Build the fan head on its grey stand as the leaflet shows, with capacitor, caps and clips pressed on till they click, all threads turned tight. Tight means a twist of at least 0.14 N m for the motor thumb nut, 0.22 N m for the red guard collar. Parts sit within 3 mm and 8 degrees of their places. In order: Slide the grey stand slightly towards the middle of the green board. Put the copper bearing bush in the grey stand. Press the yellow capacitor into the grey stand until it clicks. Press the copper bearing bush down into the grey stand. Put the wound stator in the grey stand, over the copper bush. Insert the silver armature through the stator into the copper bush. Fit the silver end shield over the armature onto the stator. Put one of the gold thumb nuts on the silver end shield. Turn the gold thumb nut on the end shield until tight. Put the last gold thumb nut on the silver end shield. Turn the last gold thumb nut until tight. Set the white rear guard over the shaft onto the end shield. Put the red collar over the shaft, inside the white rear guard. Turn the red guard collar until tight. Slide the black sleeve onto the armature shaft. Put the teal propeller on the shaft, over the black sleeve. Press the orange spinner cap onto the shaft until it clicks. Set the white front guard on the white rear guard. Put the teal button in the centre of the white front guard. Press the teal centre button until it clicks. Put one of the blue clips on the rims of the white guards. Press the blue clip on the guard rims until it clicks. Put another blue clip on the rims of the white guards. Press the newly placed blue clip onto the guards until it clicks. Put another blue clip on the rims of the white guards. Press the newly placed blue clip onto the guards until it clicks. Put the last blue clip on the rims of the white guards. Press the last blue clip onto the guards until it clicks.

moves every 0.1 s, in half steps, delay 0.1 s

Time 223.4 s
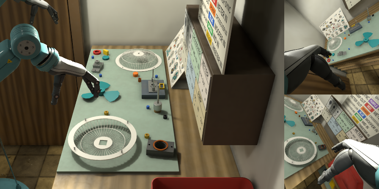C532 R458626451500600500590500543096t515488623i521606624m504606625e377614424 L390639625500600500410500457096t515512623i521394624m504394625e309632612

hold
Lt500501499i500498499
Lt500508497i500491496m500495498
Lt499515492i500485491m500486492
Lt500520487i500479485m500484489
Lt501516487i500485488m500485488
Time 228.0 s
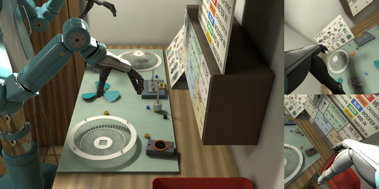C532 R488626457500600500596500526096t515488623i521606624m504606625e411622442 L452638641500600500404500473096t516536606i521370607m504369608e380642645

Re518520491 Le533524512
Re518518491 L502498499e528512537
Re518516491 Le515492573
Re518516491 Le508480586
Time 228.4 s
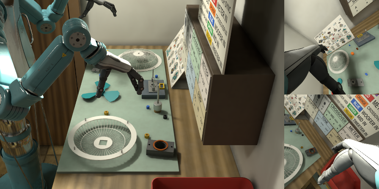C532 R488626457500600500596500526096t515488623i521606624m504606625e414626440 L452638641500600500404500474096t516536606i521370607m504369608e386645653

Re518516491 L498500501e508478577
Re518514491 Le510480564
Re516514492 Le512482554
Re516512492 Le513484547
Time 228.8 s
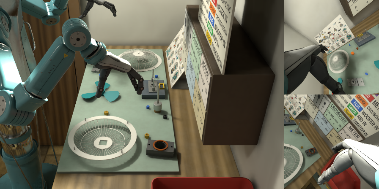C532 R488626457500600500596500526096t515488623i521606624m504606625e418629438 L452638641500600500404500473096t516536606i521370607m504369608e388640667

Re516512492 Le514486540
Re516512492 Le514488536
Re513510491 Le515490530
Re513510491 Le515494526
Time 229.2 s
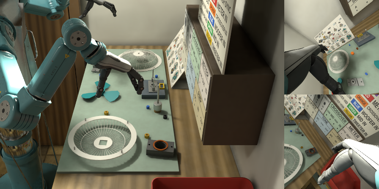C532 R488626457500600500596500526096t515488623i521606624m504606625e421631436 L452638641500600500404500473096t516536606i521370607m504369608e391637675

Re512508492 Le515496521
R500500500e510508493 L500500500e514498520
Re510506493 Le514498515
R500502500e506506495 L500502500e512498514
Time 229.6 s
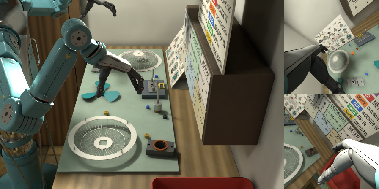C532 R488626458500600500596500526096t515488623i521606624m504606625e424633434 L452638641500600500404500473096t516536606i521370607m504369608e395637679

Re504504494 Le508498512
Re503502496 Le505498509
Re503502496 Le504498507
R500502500
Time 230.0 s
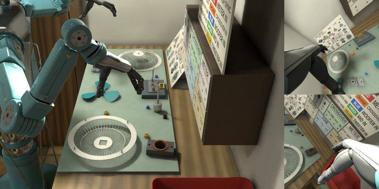C532 R488626457500600500596500526096t515488623i521606624m504606625e425633433 L452638641500600500404500474096t516536606i521370607m504369608e396636681

Re501502497 Le502502504
L500502500
hold
hold
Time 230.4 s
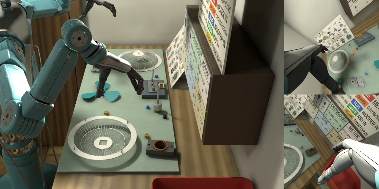C532 R488626458500600500596500526096t515488623i521606624m504606625e425633433 L452638641500600500404500473096t516536606i521370607m504369608e396636681

hold
R504508507 L508506494t500499502i500502502m500502502
R507518519500498500500e495502498 L518514486500502500500t500493507i500507507m500508507e506496499
R513532538500494500500e491502496 L535526476500504500500t500488510i500512510m500513510e507490501
R516542557500492500500 L549536464500506500500i500504503m500502501e517486494
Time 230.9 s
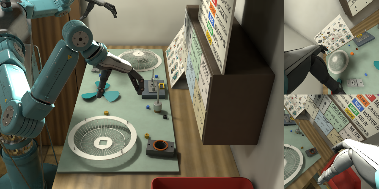C532 R489628460500600500596500527096t515488623i521606624m504606625e424634433 L454640639500600500403500474096t515532611i521375612m504374613e398635681

R521554572500492500500 L561544453500508500500t500486507i500511504m500506501e529488485
R526562581500490500500 L571552446499508498500t500502498i500504502m500504502e540502473
R526566586502490499500 L575556444499508498500t500504497m500503503e548518462
R526566586502490499500 L575556444499508498500t500504498m500501503
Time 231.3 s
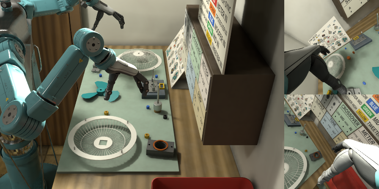C532 R494640476499600499594501534096t515488623i521606624m504606625e425635434 L468650629500600500402500480096t515523616i521384617m504382617e406635675

R527566587502490499500 L577556443499508498500t500499501
R527564589502490499500 L577556443500510500500t500493503i500504502m500503501
R525564588500490500500 L576556441500510500500t501479507i500515505m500510502
R524564587499490498500 L576556441499508498500t500498501i500500501m500501500
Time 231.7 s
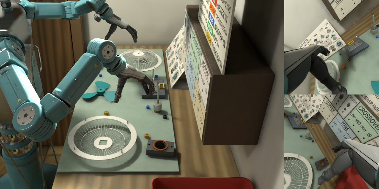C532 R499654495499600500591501540096t515488623i521606624m504606625e435644442 L484662617499600500401499486096t515521617i521386618m504384619e416640664

R526564586501488497500 L574556442499508498500t500506498i500494498m500497499
R525564584502488499500 L574556442499508498500
R523558576500492500500 L577556443499510498500
R520550566500494500500 L577556443499510498500m500499500
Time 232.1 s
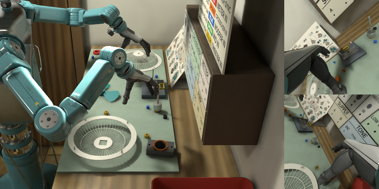C532 R505668513500600500588501548096t515488623i521606624m504606625e442653454 L500674605499600500400499492096t516522617i521384618m504383619e425643650

R513536547502494499500 L574556442499508498500
R507522528 L572558443499508498500t500501500
R504510512 L558560455501506497500
L538562469501504497500
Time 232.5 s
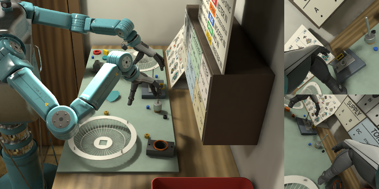C532 R507675521500600500586500550096t515488623i521606624m504606625e444657459 L515686593499600500400499498096t515523617i521383618m504382619e431644632

L520552486
L506534495
L502518499
Le500498504
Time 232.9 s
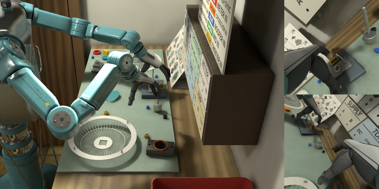C532 R507675522500600500586500550096t515488623i521606624m504606625e444657459 L519695590500600500400500499096t515523617i521383618m504382619e431646627

hold
hold
hold
hold
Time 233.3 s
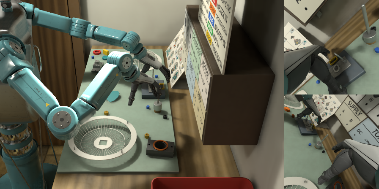C532 R507675522500600500586500550096t515488623i521606624m504606625e445657459 L519695590500600500400500499096t515523617i521383618m504382619e432646627

L500506500
L499512498
L499524498
L499534498e496508493
L499538498e498502496
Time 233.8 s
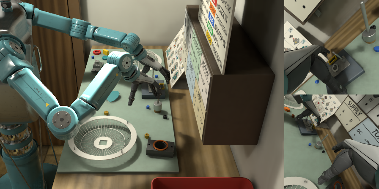C532 R507675522500600500586500550096t515488623i521606624m504606625e444657459 L519699590500600500400500499096t515523617i521383618m504382619e431647626

R500500500 L499536498e501498497
L500528500e501498497
L500516500e501498497
L500508500e499500498
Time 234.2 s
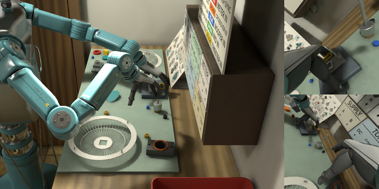C532 R507675522500600500586500550096t515488623i521606624m504606625e445657459 L519706590500600500400500499096t515523617i521383618m504382619e431647625

hold
hold
Lt500498501i500503502m500503502
Lt500491504i500509505m500508505
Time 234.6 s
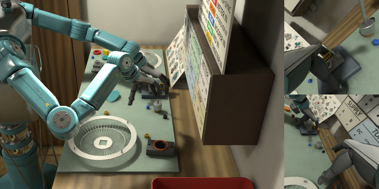C532 R507675522500600500586500550096t515488623i521606624m504606625e445657459 L519706590500600500400500499096t515523617i521384618m504383619e431647625

Lt500488506i500512507m500512506
Li500511506m500512505e501492502
Lt500498502i500499499m500505502
L496504502498500501500t500490502i500510503m500500499
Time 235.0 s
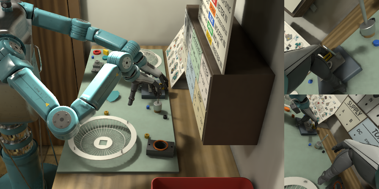C532 R507675522500600500586500550096t515488623i521606624m504606625e444657459 L519706590500600500400500499096t515518621i521387621m504393625e432646625

Lt501469505i499523506m500506500
Lt502450503i499536507m500514501
Lt502445501i499539506m500515501
L497506499
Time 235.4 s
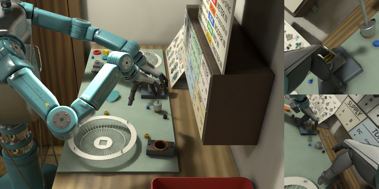C532 R507675522500600500586500550096t515488623i521606624m504606625e444657459 L519706590501600499400501499096t515516621i522392623m504396625e431646626

hold
Li498532504m500515501
hold
L500506500
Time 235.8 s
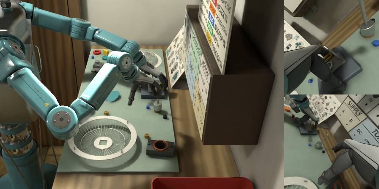C532 R507675522500600500586500550096t515488623i521606624m504606625e444657459 L519706590500600499400500499096t515514622i521393623m504394624e432646626

Lt503450501i499532505m500516501
Lt503456502i499528505m500514501
Lt502458502i499527505
hold
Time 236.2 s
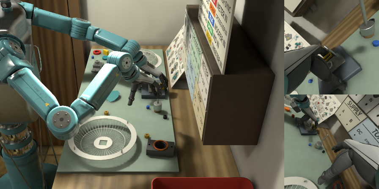C532 R507675522500600500586500550096t515488623i521606624m504606625e444657459 L519705590499600499400499500096t515513622i521391622m504392624e432646625

Li499529506
L500506500i499530506
L500502500
L498498501
L496496500
L493492499
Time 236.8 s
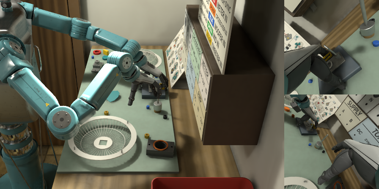C532 R508675522500600500586500550096t515488623i521606624m504606625e444657459 L519705590499600499400499500096t516512623i521390622m504391624e432646626

L486492498501500497500t501461502e497494521
L480492497t501463502i499530506m500517502
L472494498501500497500t500465502
L467494497t501464501i499530506m500516501
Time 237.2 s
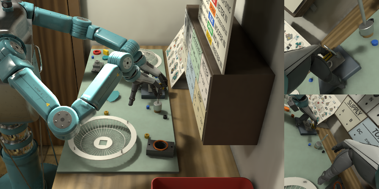C532 R508675522500600500586500550096t515488623i521606624m504606625e444657459 L517705590500600500400500500096t516509623i521388621m504389624e431645630

L467494497501500497500t500468501i499530507
L469494496t500472501i499529507m500516501
L473494496t500475502i500528508
Lt500478502i500527508m500516502
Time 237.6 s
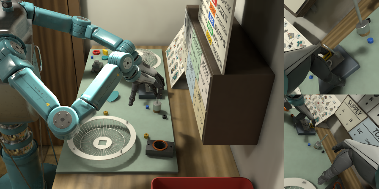C532 R508675522500600500586500550096t515488623i521606624m504606625e444657459 L513705590500600500400500499096t516506624i521385620m504386623e430646634

L487498496t500480502i500526508m500515502
L489502496t500481502i499524508
Lt500482502i499522507m500513502
Lt500483502m500511501
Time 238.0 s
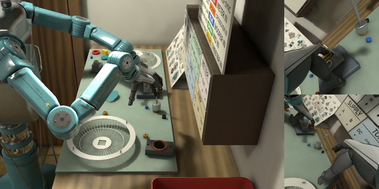C532 R508675522500600500586500550096t515488623i521606624m504606625e444657459 L512705590501600500400501499096t515508623i521386620m504388624e429647635

Lt500485502i500520506m500510501
Lt501487502i500517506m500509501
L500500500500500500500i500516505m500508501
hold
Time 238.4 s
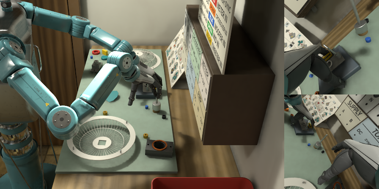C532 R507675522500600500586500550096t515488623i521606624m504606625e444657459 L511705590502600500400502499096t516510623i521387621m504389624e429647636

Li500515505m500507501
hold
Lt500487502i500511504m500505501
Lt500495501i500505502m500502500
Lt500501500i500501500m500499500
Li500500499m500499499
Lt500501500i500499499m500498499
